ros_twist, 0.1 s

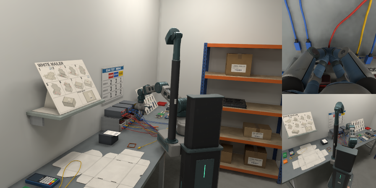R 726 194 48, 7 10 -99, -16 98 9, 0, tips 0 -8 160, 9 0 161, 0 8 159, -8 0 160. Base. Camera -1409 733 731, 95 -25 -20, -25 -97 3

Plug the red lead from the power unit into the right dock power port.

twist: {linear: {x: 0.000, y: 0.000, z: 0.000}, angular: {x: 0.00, y: 0.00, z: 0.00}}
gripper: {position: 0.000}
thumb: {thumb_x: 0.000, thumb_y: -0.173, thumb_z: 0.067}
index: {index_x: 0.230, index_y: 0.000, index_z: 0.119}
middle: {middle_x: 0.000, middle_y: 0.221, middle_z: 0.110}
ring: {ring_x: -0.230, ring_y: 0.000, ring_z: 0.119}
cmd_vel: {linear: {x: 0.000, y: 0.000}, angular: {z: 0.00}}
